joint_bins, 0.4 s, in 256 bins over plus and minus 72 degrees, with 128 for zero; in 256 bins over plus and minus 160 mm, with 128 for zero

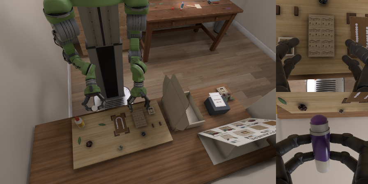R joints -25 -46 31 131 134 62 102, 460 -133 154, 93 -1 -37, 1 100 0, 24, tips 18 -22 129, 18 18 130, -18 19 130, -18 -20 130. L joints -11 -36 59 102 141 116 -117, 470 121 91, 50 -10 -86, -2 -99 10, 86, tips 18 51 146, 18 -51 147, -18 -51 147, -18 51 147. Torso joints 672. Base. Camera 879 -50 899, -53 20 -82, 28 96 6

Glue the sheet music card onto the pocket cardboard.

128 128 128 128 128 128 128 19 128 128 128 128 128 128 128 128 128 128 128 128 128 149 141 87 110 157 110 174 128 128 128 128 128 128 128 128 128 128 128 128 128 128 128 128
